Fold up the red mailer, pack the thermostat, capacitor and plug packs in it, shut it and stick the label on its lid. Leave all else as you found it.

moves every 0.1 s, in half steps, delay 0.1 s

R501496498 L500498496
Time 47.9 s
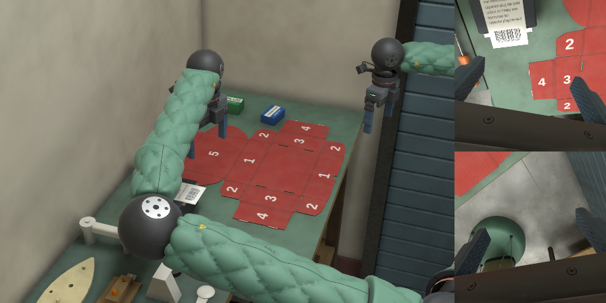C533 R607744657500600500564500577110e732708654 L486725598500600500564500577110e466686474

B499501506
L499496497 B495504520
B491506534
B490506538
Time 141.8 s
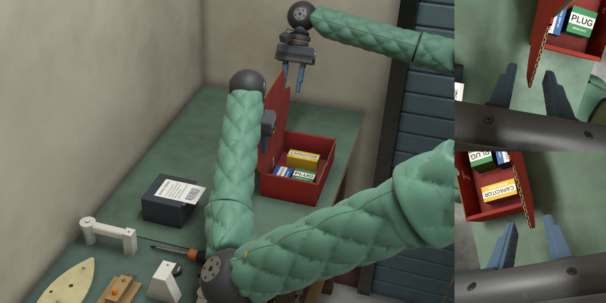C533 R545731679484586452407503536034e667692648 L518733604512595527595497468034e503713467

hold
R501496496500500500466 L501496496500500500466
R502496497
L501498498
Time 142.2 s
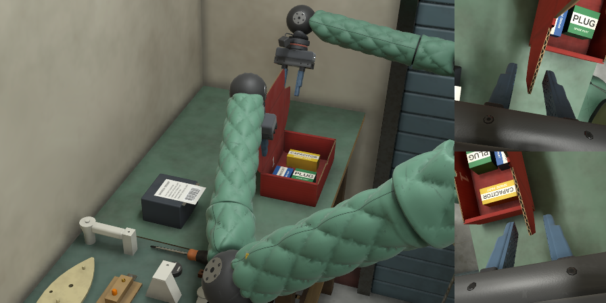C533 R545731679484586452407503536030e667692648 L518733604512595528595497468034e503713467

hold
hold
hold
R502496497500502500500 L502498497501498498500
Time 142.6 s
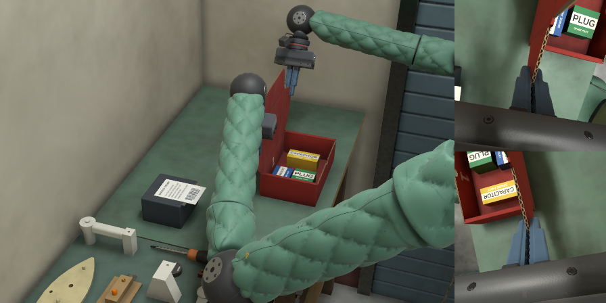C533 R545731679484586452407503536002e667692648 L518733604512595528595497468002e503713467

R506496494500512500500 L508496496500488500500
R513496492501522503500 L513496494502476501500
R518496488501530503500 L519496493502468501500
R521496487502536501500 L519496493502462501500
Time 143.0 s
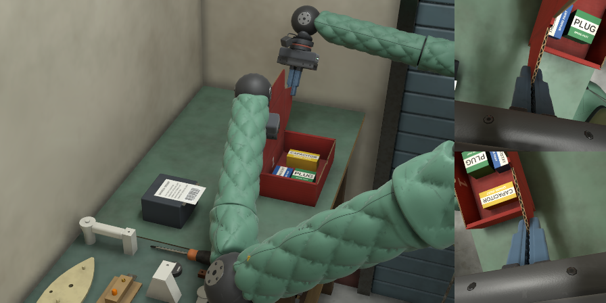C533 R546731678478586454411502546002e671693648 L519733604508595529598498478002e504715467

R519496486502540501500 L519496496502460501500
R516496487501540503500 L518498498502460501500
R516496484501540503500 L518498498502460501500
R514498483502540504500 L518498498502460504500
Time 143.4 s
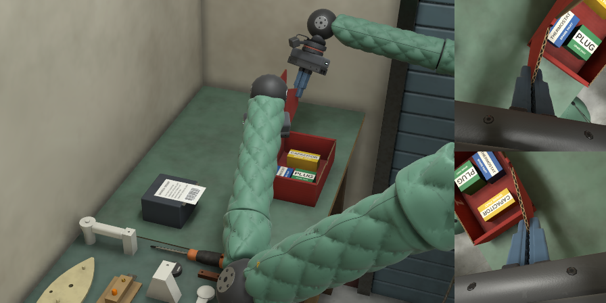C533 R550731675464586464430500572002e687694645 L524733604497595530599500511002e511721468

R515498481501538506500 L520498499502460504500
R517498482501538506500 L521498502504460505500
R515498481501538506500 L521500502504462505500
R513500480501540506500 L521500502504462505500
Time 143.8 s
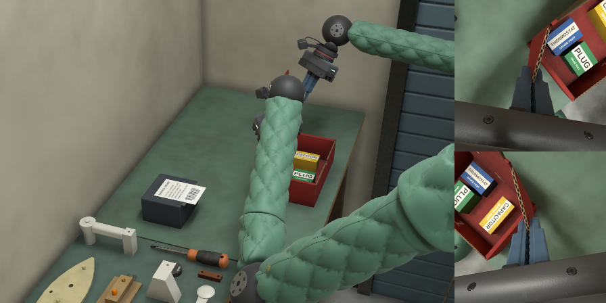C533 R553732672453585475450498586002e696695643 L527734604486595530594503535002e516724470

R513500477502538508500 L519500503506462506500
R513502477502538508500 L519500503506462506500
R512502479502538508500 L520500506506462506500
R510502478501538510500 L518502505507462507500
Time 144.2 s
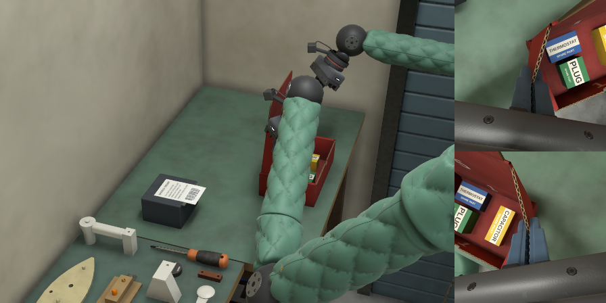C533 R555732668443582490477495597002e707696639 L531734605474593527580505559002e523728474

R510504478501536510500 L517502507509462508500
R508504477498536511500e517540463 L517502507509462508500
R508504477498538511500e514548457 L519502508509462508500
R508506477498536513500e509554451 L517504507511464509500
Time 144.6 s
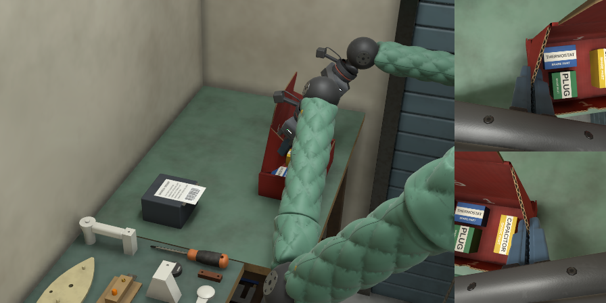C533 R558734664436577509508495600002e715703630 L535735607461589522557505582002e534733480

R506506477497534515500 L516504508511464509500
R506508477497534515500 L514506507512466511500
R508510477498532521500 L518508505514468514500e530506520
R512516479501528527500 L521512502516474520500
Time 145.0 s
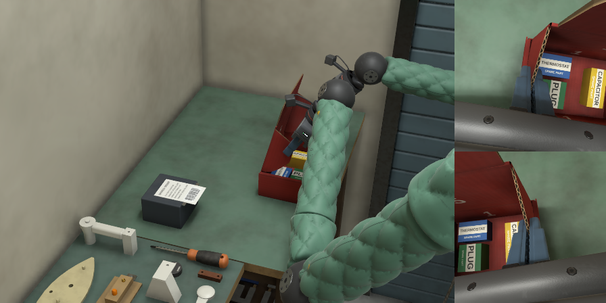C533 R559735660433570522530499595002e717712621 L538737609450584519538501593002e540735483

R515520481503522531500 L520516499517480526500
R518524483507514533500 L521520497516486530500
R519528486510506536500 L519522493517492533500
R518530491512502537500 L517526492514496536500e494502491
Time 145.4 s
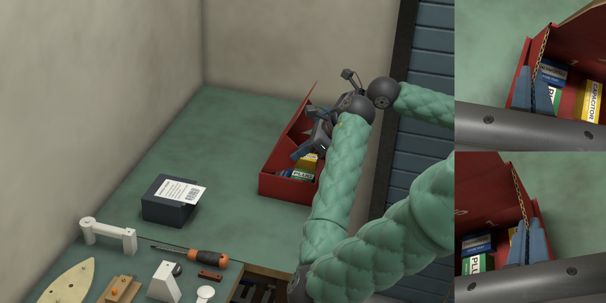C533 R562740657422553534542504591002e722725601 L543741609432570521526496597002e543736482

R516532494516498534500 L514528490512502537500e485498490
R516534498519494532500 L511528491506506538500e482496491
R514534500519492532500 L508528488505508539500e483494493
R513532502519492529500 L508526488504508537514e483494496
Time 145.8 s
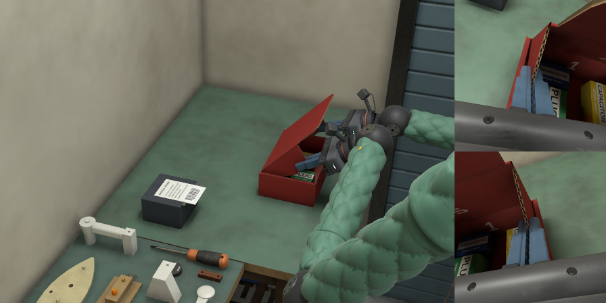C533 R565747656411527536538504592002e730729588 L545747608417548528529496595002e541737479

R508518498512496518500 L504514491503504524500
R504506498 L508500488
L539480473
L574464458498500499503e559534484
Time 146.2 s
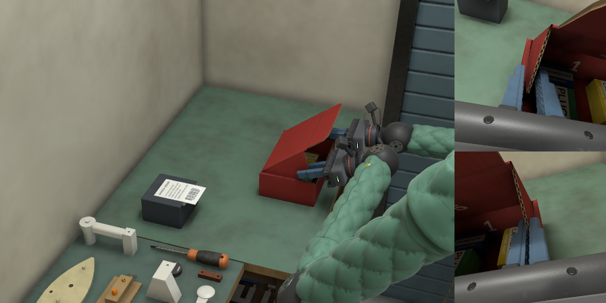C533 R566750657407514535535501594002e733727588 L547750606412536531533499595016e538736477

L579452454494506498500e580548469
L558446460488512497505e578546463
L530444470479518496500e559534465
L509444475474524495505e528516476
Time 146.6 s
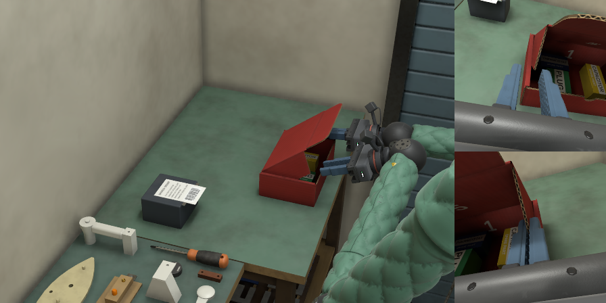C533 R567750656407514535535501594002e732727588 L561740598415540534539504592024e551744470

L499446480473526494500e489498491
L498446482471526493505e469488503
L499446483471526493500e463484512
L499446483471528493505
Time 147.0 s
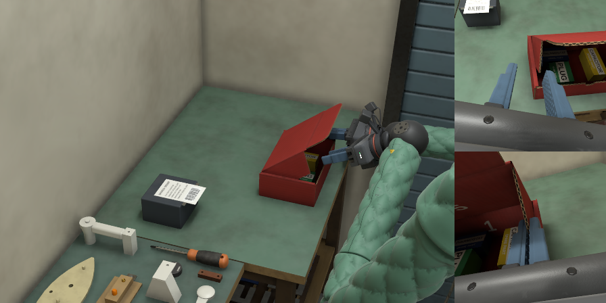C533 R566750657407514535535501594002e732727588 L561728593426553540558522579034e549745467

L501450488471528493500
L501456498471528493500
L499466512471526493500
L499476523471526493504
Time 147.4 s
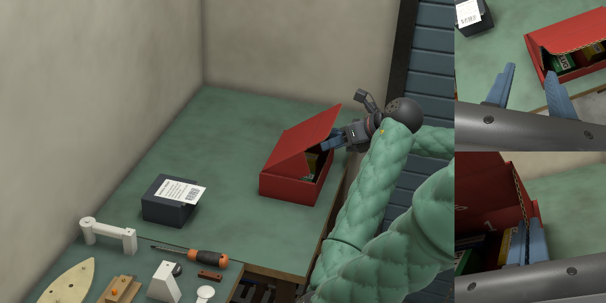C533 R566750657407514535535501594002e732727588 L561720593436564542572532562039e544742470

L499484538471528493500
L501492546471528493500e482466560
L499494552473526494500
L498496554473526494500
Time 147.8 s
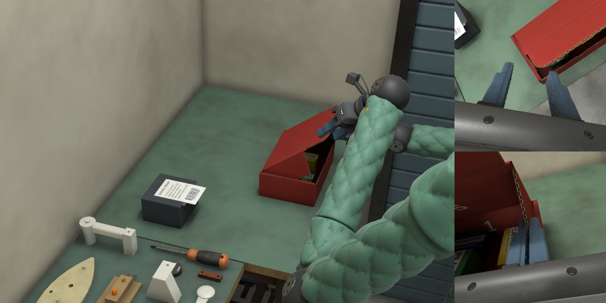C533 R566750657407514535535501594002e732727588 L561718602447576539584539539043e541736480

L499498555471528493500
L499496555471528493504
L499496555471528493500
L499496555472528491505
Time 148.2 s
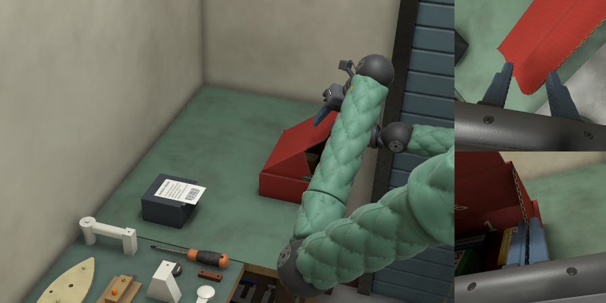C533 R566750657407514535535501594002e733727588 L561718614458585531591540513044e539729492

L498496554472528491500
L498496554471528493500
L498496554471528493500e488438572
L496498553473526494500e471420569
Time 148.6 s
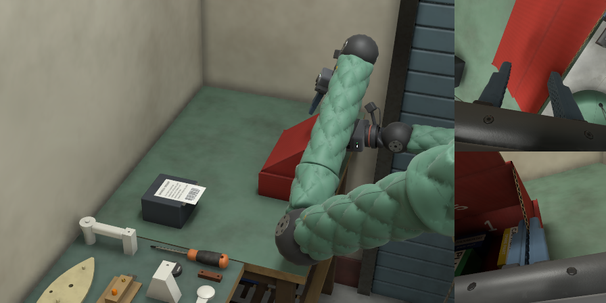C533 R566751657407514535536501593002e732727587 L560718627470594517593533483048e537717509

L498506542477522494500e462422557
L499520526484516494503e468440537
L506532509e474462517
L514536497498502499500e478474507
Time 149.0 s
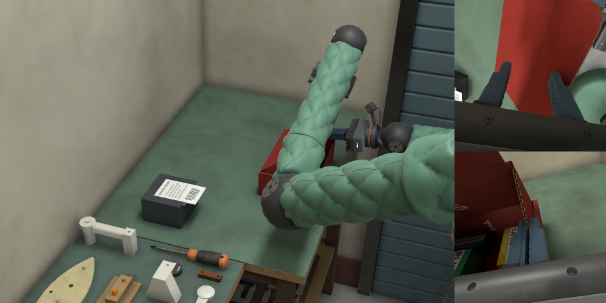C533 R566751657407514535536501593002e732727587 L560723634474596509591527468051e530704516

L518540491e480480501
L514546490e483484501
L504548493e491494499
L497550498e502506497
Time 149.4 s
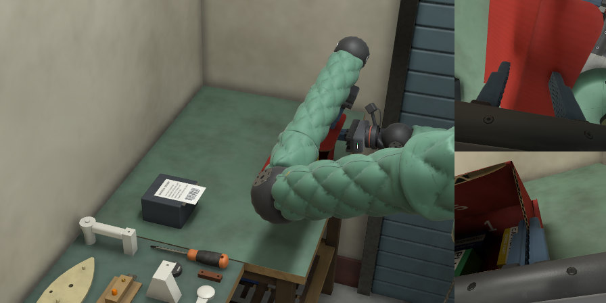C533 R567751657407513535536501593002e732727587 L563730633474596509591527468051e526701516

L486546503
L482540502
L494516498
L509488494
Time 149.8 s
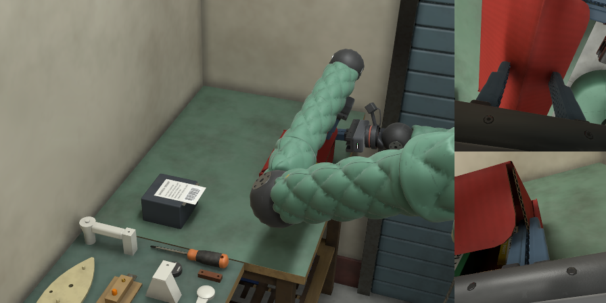C533 R566751657407514535535501594002e733727588 L561738634475596508591527468051e525703514

L516468491
L513466492
R502498497 L506476494
hold
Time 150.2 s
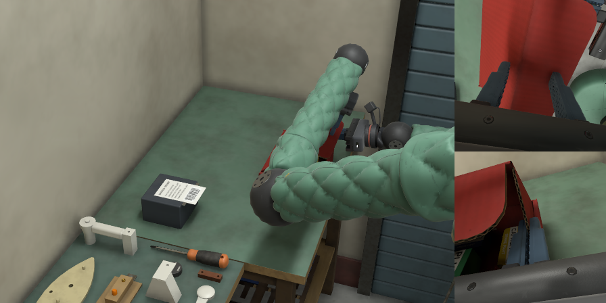C533 R566751657407514535535501593002e732727588 L563733633475596509591527468051e525702515

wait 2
R501498498500500500511
R509496497
R545490489
R579482486499500497505
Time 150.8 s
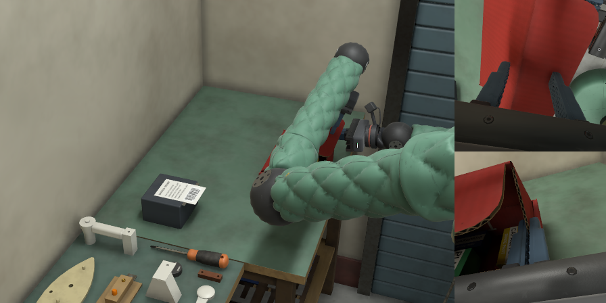C533 R568751657407514535535501593012e736725587 L563733633475596508591527468051e526702515

R561480509494494487500
R516484537491488474487e518398628
R478488558488486468500e482392661
R463492562487484465500e459390662
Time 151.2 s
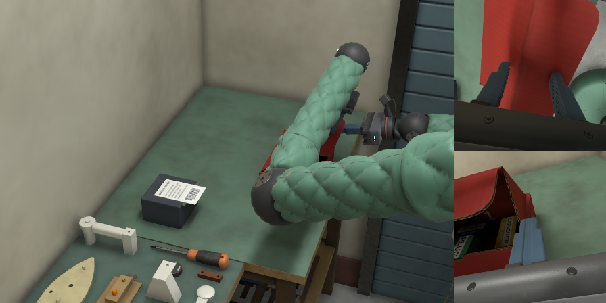C533 R577748659408524531532501595000e744713597 L563732633474596509591527468051e525702515

R454494551487484465500e444400645
R448492538488486463500e428430615
R439496519488486463500e413482576
R431500507487484465500e397532542
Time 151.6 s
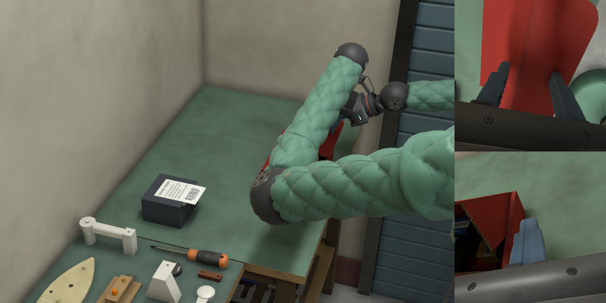C533 R568748671414548518522503597000e734695624 L563733634475596508591527468051e525702515

R428502500488484468500e387560518
R427500502489486469500e380556518
R427502502491486467500e374534531
R427502502489486466500e369518538
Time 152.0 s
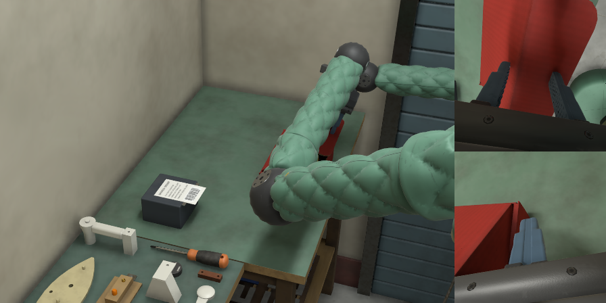C533 R551749673429570503512508599000e707704632 L563733633474596509591527468051e525702515

R425502501487486465500
R429502498489486466500
R438504488489486466500
R446508473489484466500
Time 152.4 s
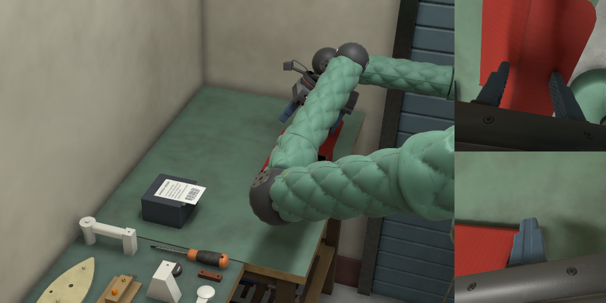C533 R536750673449585489504515599000e682705639 L563733633475596508591527468051e525702515

R458514458487484465500
R470518444488486463500
R481522432490486464500
R487526422489486466500
